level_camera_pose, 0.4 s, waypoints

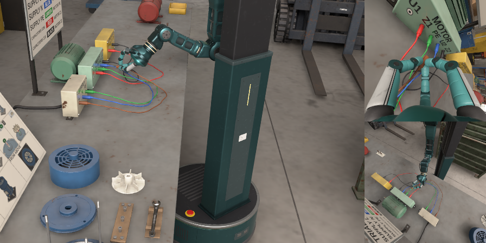R -227 731 1779, -75 57 33, 9 -41 91, 7, tips 0 -15 152, 7 4 148, -12 7 152. Base. Camera 815, 3 49 87, 100 -5 0
R443683695425557533509459591007t500500500i500500500m500500500 B500500500

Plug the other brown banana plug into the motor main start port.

R436686681416554511485458589000t500507497i498499499m507495496
